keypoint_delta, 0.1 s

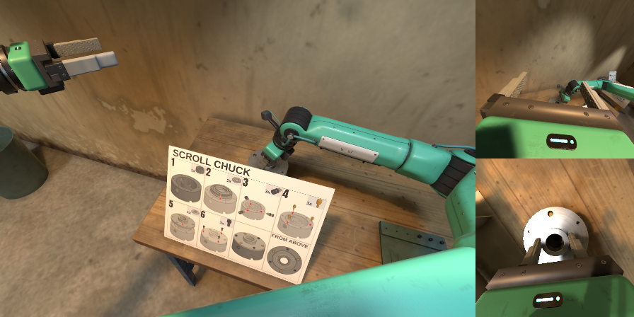R 105 588 487, -23 95 20, 66 0 75, 56. L -247 183 405, 80 7 60, 60 -14 -79, 110. Base. Camera 691, 0 77 64, 100 0 0

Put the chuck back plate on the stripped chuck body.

R501502499505500507492500492 L500500500500500499500499499 B500500500
